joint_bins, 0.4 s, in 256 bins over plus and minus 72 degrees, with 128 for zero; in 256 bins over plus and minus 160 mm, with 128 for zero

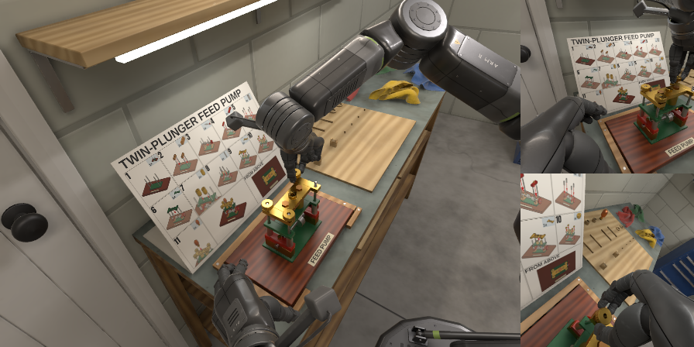R joints 129 12 -119 79 106 -109 150, 527 -139 165, 0 1 -100, -10 -100 -1, 19, tips 15 29 124, 24 63 125, 6 63 125, -10 43 56, -22 42 51. L joints 82 60 -66 106 105 -45 20, 520 139 152, -13 -60 -79, -89 43 -18, 96, tips 15 12 123, 21 -106 124, 4 -106 125, -13 -107 122, -28 -104 102. Torso joints 193. Base. Camera 426 362 610, 26 -71 -65, -96 -28 -8

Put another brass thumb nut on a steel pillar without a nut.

135 150 132 167 93 161 71 67 128 126 128 128 130 128 128 131 128 128 128 128 128 128 128 128 128 128 128 128 128 128 255 128 128 128 128 128 128 128 128 128 128 128 128 128 128 128 128 128 128 128
